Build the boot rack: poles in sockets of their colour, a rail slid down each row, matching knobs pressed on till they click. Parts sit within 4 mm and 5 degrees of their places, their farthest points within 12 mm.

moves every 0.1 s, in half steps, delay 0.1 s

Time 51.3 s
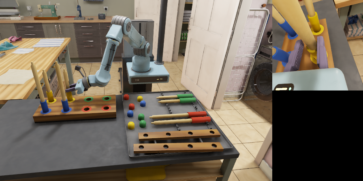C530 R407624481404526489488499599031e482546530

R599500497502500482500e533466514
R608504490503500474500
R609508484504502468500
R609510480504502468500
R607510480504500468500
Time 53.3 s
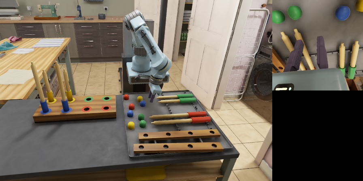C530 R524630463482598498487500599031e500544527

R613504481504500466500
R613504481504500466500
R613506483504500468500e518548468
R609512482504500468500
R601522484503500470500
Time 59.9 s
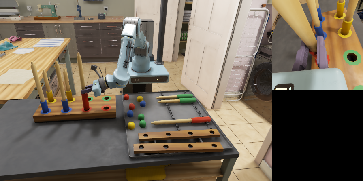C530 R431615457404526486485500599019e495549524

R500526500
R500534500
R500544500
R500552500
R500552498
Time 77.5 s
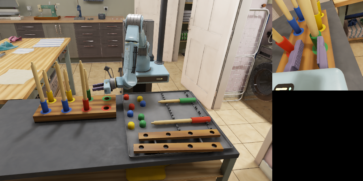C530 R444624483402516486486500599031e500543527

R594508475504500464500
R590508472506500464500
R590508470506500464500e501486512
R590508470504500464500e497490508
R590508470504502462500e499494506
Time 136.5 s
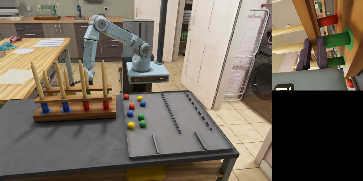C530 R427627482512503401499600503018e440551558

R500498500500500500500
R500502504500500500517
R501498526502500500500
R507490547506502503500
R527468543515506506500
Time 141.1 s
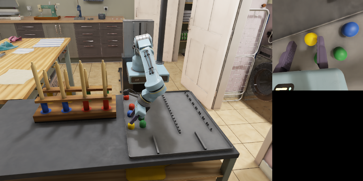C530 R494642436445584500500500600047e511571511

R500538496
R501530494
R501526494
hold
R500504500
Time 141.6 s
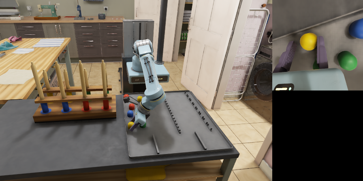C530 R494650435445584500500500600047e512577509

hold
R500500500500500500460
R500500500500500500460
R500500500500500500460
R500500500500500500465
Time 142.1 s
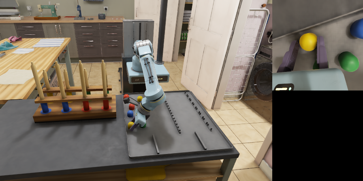C530 R494650435445584500500500600033e512577509

hold
hold
hold
hold
R500474500
R498444504
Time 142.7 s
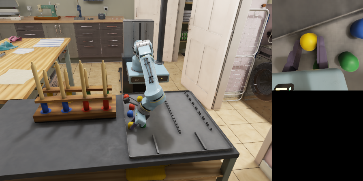C530 R494650435445584500500500600032e512576510

R492418517
R486408533500502500500e480416532
R478408548
R475412560
R472416563502502500500
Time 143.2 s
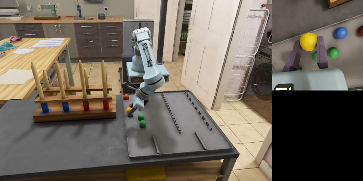C530 R490627443445584500500500600032e507553520

R473418561
R472418563500502500500
R472416563500502500500
R471418563
R467422563502502500500
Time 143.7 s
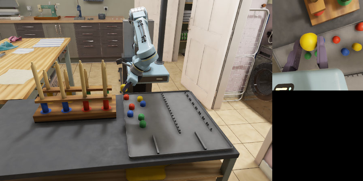C530 R483604461445583501502500600032e503531537

R458428564e478444568
R446434562500502500500
R432442563
R427452558500502500500
R417466553
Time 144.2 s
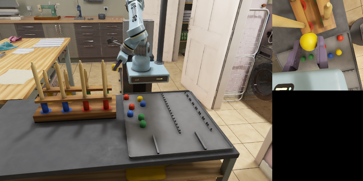C530 R469587478445583502503500600032e497518556

R407476552500502500500
R406488547
R403496541500502500500
R397500536
R398498530500502500500
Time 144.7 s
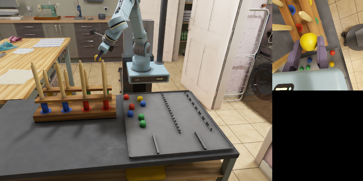C530 R443582491445583503505500600032e490514565

R397498522
R396500510500502500500
R394500492
R396502474e437542467
R405502455
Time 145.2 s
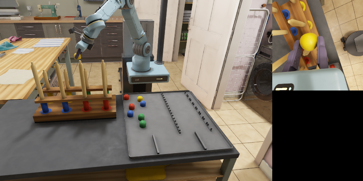C530 R415582494445584504506499600032e476521561

R416502442500502500500
R423504439
R430510444500500502500
R438516461
R452526478
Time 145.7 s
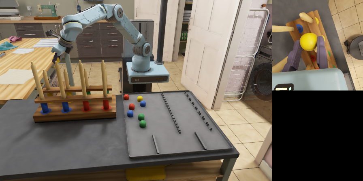C530 R393584480446584505508499600032e463540545

R470522495
R488510499
hold
hold
R498500500
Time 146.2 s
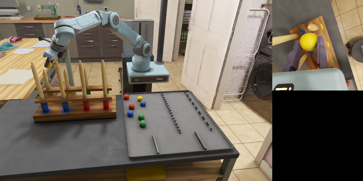C530 R388587478445583505508499600032e461544544

R486504500
R471508503
R468512502
R472514501
R482512500
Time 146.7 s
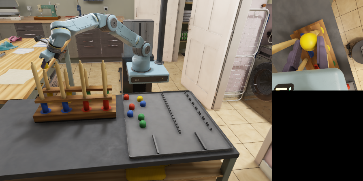C530 R381590479445583505508499600032e457549542

R492512501
R498510502
R500512500
R498512500
R496512502
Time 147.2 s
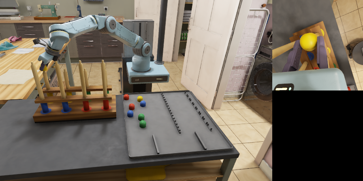C530 R380593479445583505508499600032e456550542

R498508502
hold
hold
hold
R500500500500500500514
hold
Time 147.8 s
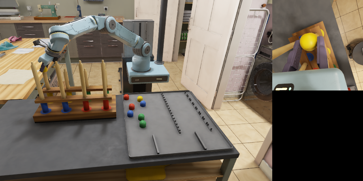C530 R380594479445583505508499600033e456550542

R500500502
hold
R500488502
R500468502
R500462514
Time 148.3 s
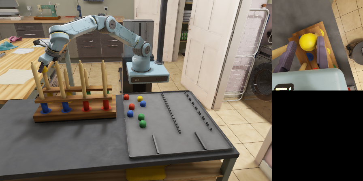C530 R380592479445583505507499600047e456549543

R499472530
R496488538
R496502534
R499510522
R501512508
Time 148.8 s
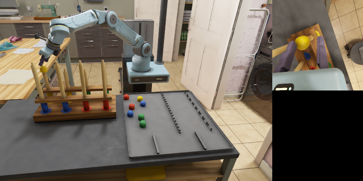C530 R379588487445583505507499600047e457541549

R500502502
R498490500
R500484500
hold
R500496500
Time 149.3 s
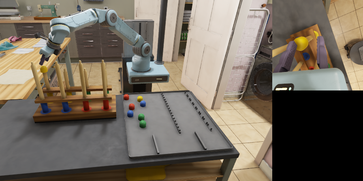C530 R379586487445583505507499600047e457541549

hold
hold
R504492504
R511486509
R529490513500502500500
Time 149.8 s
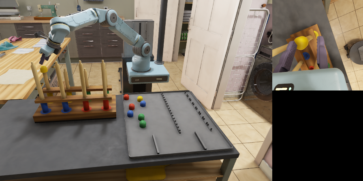C530 R380585488445583505507499600047e458539550

R549502516498504498500
R572510522498506498500e536448532
R589512531500508498500e544444535
R597512531500508498500
R597512531498508496500
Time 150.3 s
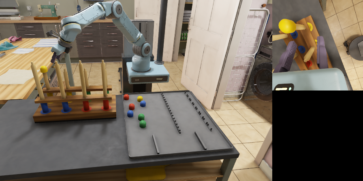C530 R398586494446584507512500599047e469526559

R599514534498510496500
R599514534500510496500
R599516528500508496500
R600520526500508496500
R596522523500510498500
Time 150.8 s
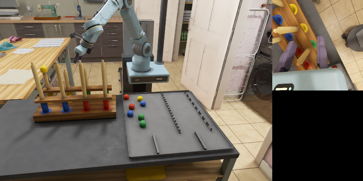C530 R425591502450586510520501598047e483516566

R596526519500510498500
R597532513500508496500
R598536507500508496500
R596540503498510498500
R595544499498510498500e516504484
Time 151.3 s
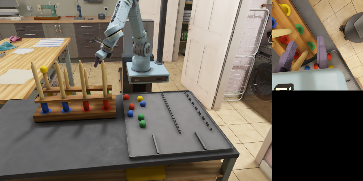C530 R451599506452587513528500596047e493513566

R593548495500508496500
R590552490500508496500
R590552486500508498500
R590552486498508498500
R590554488498508496500
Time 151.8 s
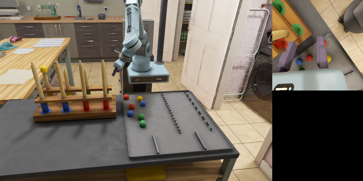C530 R477613503455588516536501593047e498517557

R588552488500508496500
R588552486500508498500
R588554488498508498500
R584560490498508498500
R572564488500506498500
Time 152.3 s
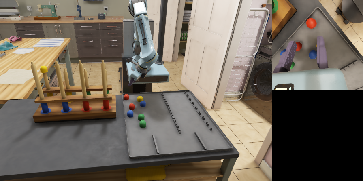C530 R501627500459589519543501590047e505525543

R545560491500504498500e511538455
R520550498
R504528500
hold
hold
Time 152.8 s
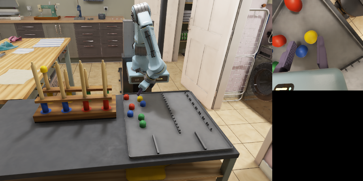C530 R509640498460590520545500589047e507532536

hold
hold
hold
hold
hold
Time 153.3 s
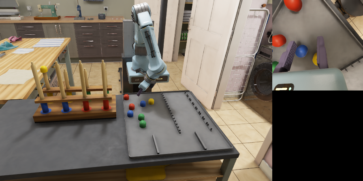C530 R509639498460590520545500589047e507532536

R523490491500494500500
R546480481500488500500
R572478472500482500500
R578484469500482500500
R563506475500486500500
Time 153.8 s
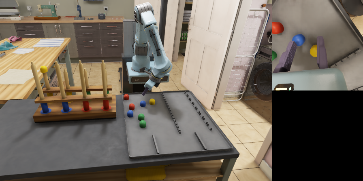C530 R520636494459590516536500593047e515533535

R532528488500492500500
R509526495
hold
hold
hold
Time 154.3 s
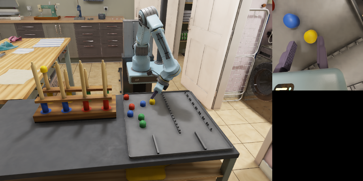C530 R527639491458590513531500595047e518536532

R498518500
R498534498
R496542496
R496538496
R497530494
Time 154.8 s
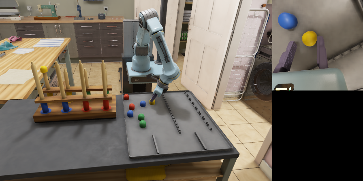C530 R526646490458590513531500595047e518541528

R499524494
R500514496
hold
hold
R500500500500500500460
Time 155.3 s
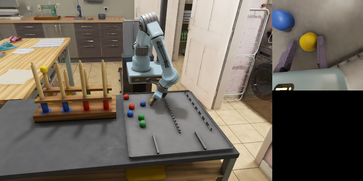C530 R526651490458590513531500595047e518543526

R500500500500500500460
R500500500500500500460
R500500500500500500464
hold
hold
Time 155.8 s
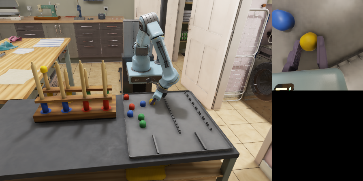C530 R526651490458590514531500595033e518543526

hold
hold
R498474500
R494444499e485468524
R477424503
R459418503
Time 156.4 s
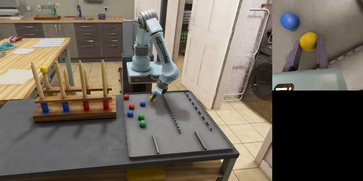C530 R524640490458590513531500595033e516537531

R441422505500498500500
R427430508
R419434507
R419436505
R419436507500498500500
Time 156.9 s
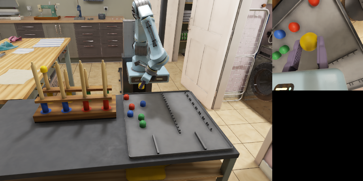C530 R505621491458590513530501595033e506524545

R419436507
R417434506
R419436507502498500500
R419436505
R419436505
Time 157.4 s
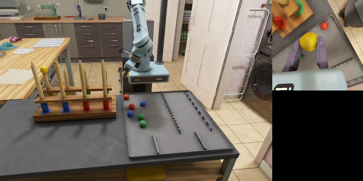C530 R482603494458590513529500596033e499517557

R421438507500498500500
R421438505
R415440502
R414444498e472498517
R410450494500498500500
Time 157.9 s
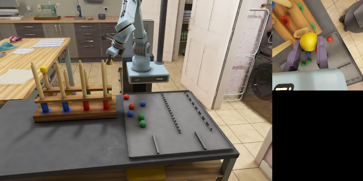C530 R460587495458590513528500596033e493514564

R405458485
R406472475
R405484467500498502500
R408498457
R413510452500498500500
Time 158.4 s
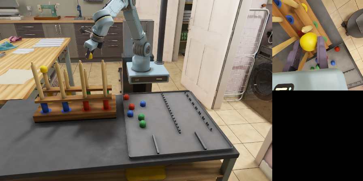C530 R434580488457590512526499596033e483521557

R411522451
R416528460
R434530476498498502500
R455532491
R480518502
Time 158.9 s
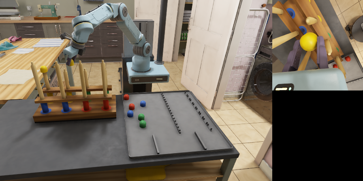C530 R414587479457590512525500597033e472533546

R496506502
hold
hold
R486506502
R473510507
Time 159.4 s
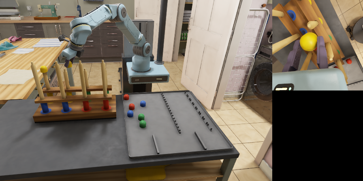C530 R413588480457590511525500597033e471534546

R467512508
R471510507
R481512504
R492514501
R500512500
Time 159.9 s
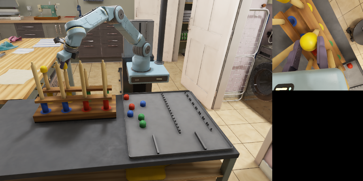C530 R407591481457590511525500597033e467536546

R500512500
R498512502
R496512502
hold
R498504500
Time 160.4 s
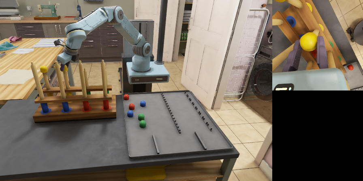C530 R406594481457590511525500597033e467537546

hold
hold
R500498500500500500514
hold
R500500502
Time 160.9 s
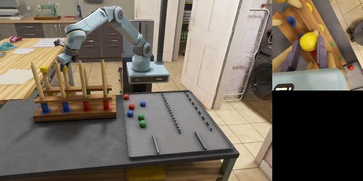C530 R406594481457590511525500597046e467537546

hold
R500496500
R502480502
R503464506e501490510
R501464522e501478522
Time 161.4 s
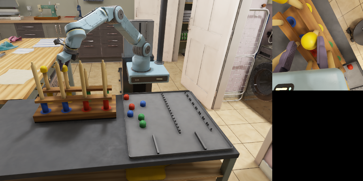C530 R406590482457590511525500597047e467535547

R500478536e504470531
R502494536e504474531
R503508529e501482522
R502512514
R500508504
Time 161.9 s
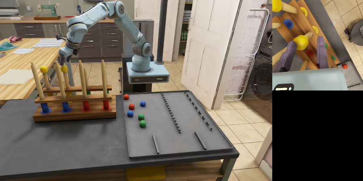C530 R407588490457590511525500597047e468529554

R500498500
R498486500
R500486500
hold
R500500498
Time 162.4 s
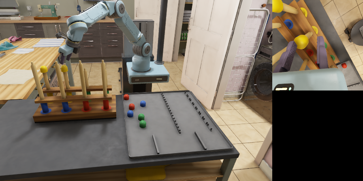C530 R407587490457590511525500597047e468529554

hold
hold
R504492504
R511484509
R531488510
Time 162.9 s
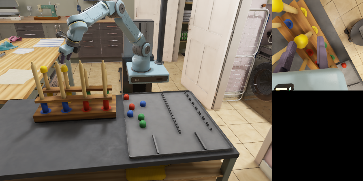C530 R408585491457590511525500597047e469528555

R556498504500498500500
R582500504
R600500508500498500500
R610502509502496500500
R612502507
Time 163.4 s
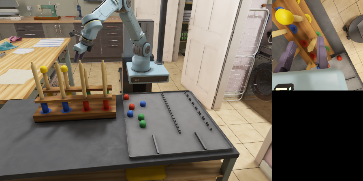C530 R431585492456589510523500597047e481519560

R608502505500496500500
R610504505
R613510499500496498500e535486510
R606516488e527494497
R601526478500496500500
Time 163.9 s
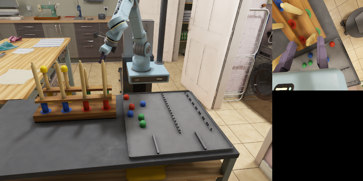C530 R460587492456590509519500598047e492514563

R599534465500496500500
R590544452500496500500
R575552442500496498500
R566558435500496498500
R558562430500496500500
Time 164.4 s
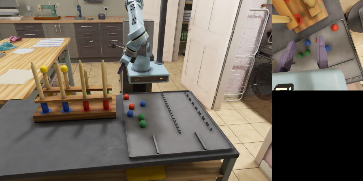C530 R483599478456590507516500599047e498522549

R555564426
R553564426500496500500
R551566423
R549566425500496500500
R551566425500496500500
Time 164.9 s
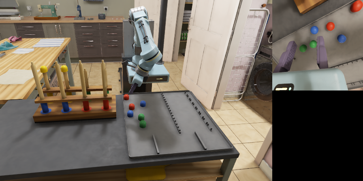C530 R497617457456590506513499599047e505541528

R549564427498496500500
R547568429498496500500e533596441
R542572436500496500500e532600449
R527568459
R512556481
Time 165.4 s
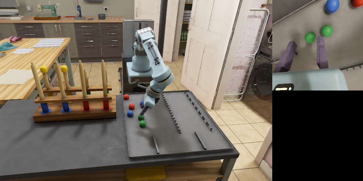C530 R509636440456590505510499600047e515566513

R501528494
hold
hold
R500500502
hold
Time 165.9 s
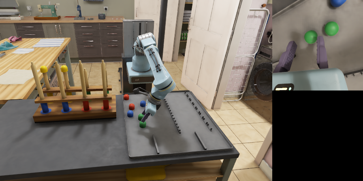C530 R509639440456590505510500600047e515568512

R500502500
R500516498
R500534498
R500542498
R498538496
